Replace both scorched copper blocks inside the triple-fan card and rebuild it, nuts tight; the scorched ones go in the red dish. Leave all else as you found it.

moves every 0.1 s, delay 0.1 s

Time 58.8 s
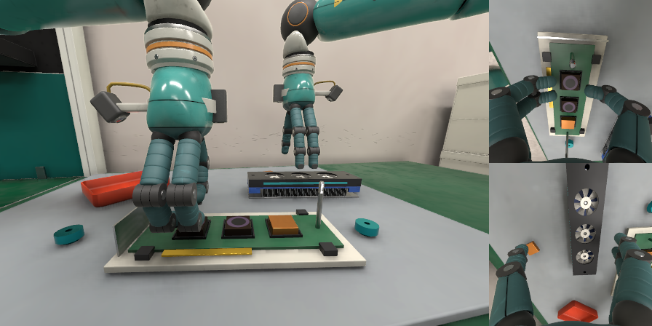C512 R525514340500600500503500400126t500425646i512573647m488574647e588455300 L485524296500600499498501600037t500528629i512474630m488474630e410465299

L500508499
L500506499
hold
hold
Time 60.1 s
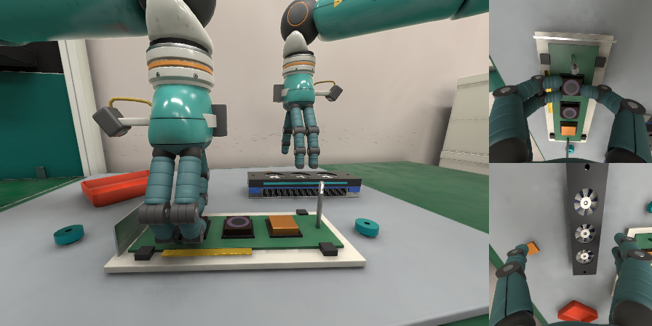C512 R525514340500600500503500400126t500425645i512573647m488574647e588455300 L485528296500600498498502600023t500522630i512482631m488482631e410467299

Lt500499499i500501499m500501499
Lt500497498i500502499m500502499
hold
Lt500496499i500504499m500504499
Lt500495498
Li500505498m500505498
Lt500494498
hold
Rt500504500i500496500m500496500
R500499500t500512500i500489500m500488500 L500499500
R500497500t500512500i500489500 L500497500
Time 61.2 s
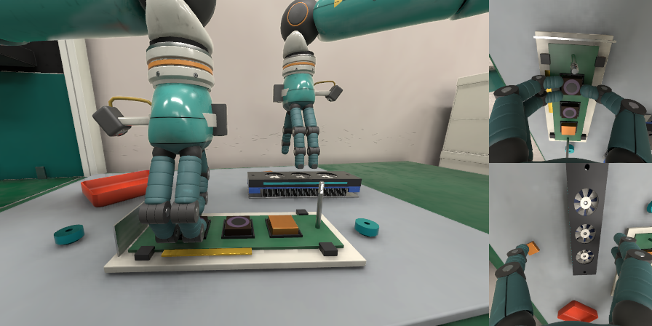C512 R525514340500600500503500400126t500427646i512571647m488571647e588455300 L485527296500600498498502600022t500522630i512482631m488482631e410467299

R499495501t500510499i500490499m500490499 L500494500
R499493502500499500500t500507499i500490499m500490499 L499490500
R499494504500498500500t500506500i500489500m500489500 L499483500
R498496508500496500500t500506500i500488500m500488500 L498476502500501500500
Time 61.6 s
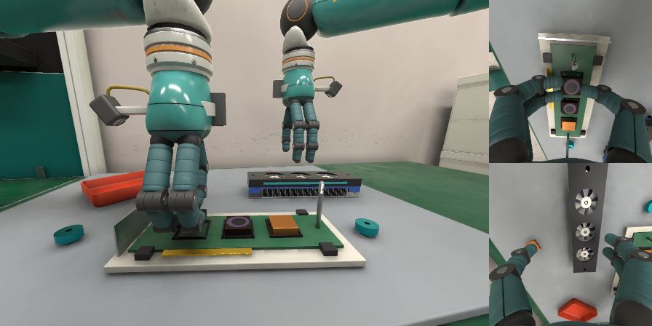C512 R524511340500600500504500400100t500440645i512557647m488557647e588454300 L485524296500600498498502600022t500522630i512483631m488483631e410466299

R496500512500495500500t500506500i500488499m500488499 L494471505501502500500
R495503514500494500500t500507500i500488495m500488495 L489471509501504500500
R495505516500493500500t500508500i500488490m500488490 L483476515501507501500
R495506518500492500500t500509500i500487485m500487485 L478482520500510500500
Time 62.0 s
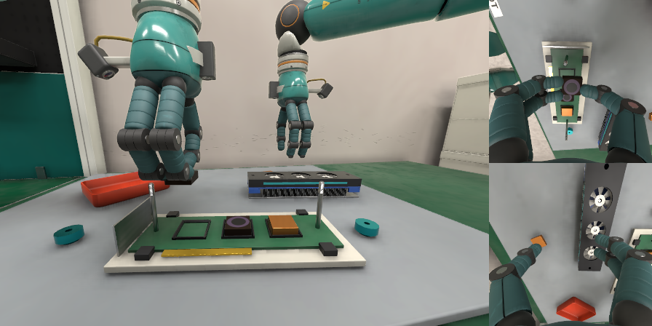C512 R523512346500600500512499401078t500447645i512542644m488542644e584455302 L481512299500600499503501600022t500522630i512483631m488483631e407460297

R495508519500492500500t500509496i500489488m500489488 L470490527500513500500
R494509520500492500500t500509493i500491493m500491493 L463498533501515500500
R494509520500492500500t500509490i500497498m500497498 L460506535501516501500
R495509518500492500500t500513487i500497500m500497500 L460510535500517501500
